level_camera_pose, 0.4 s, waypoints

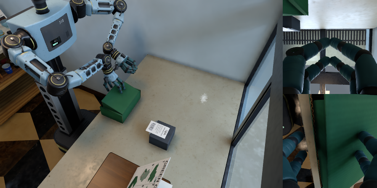R -162 921 902, 24 96 -11, 86 -26 -44, 86, tips 19 -49 131, 19 53 131, -19 53 131, -19 -50 131. L -45 855 1011, 78 43 -46, 51 0 86, 0, tips 19 6 130, 19 -7 130, -19 -6 130, -19 7 130. Base. Camera 1024, 0 73 68, 100 0 0
R459730475524596489586474456086t500500500i500500500m500500500r500500500 L489714503578543454551500586000t500500500i500500500m500500500r500500500 B500500500

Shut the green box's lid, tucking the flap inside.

R458731477518598491587480456080i500495500m500494501r500501500 Lt500499499i500504498m500503499r500497499
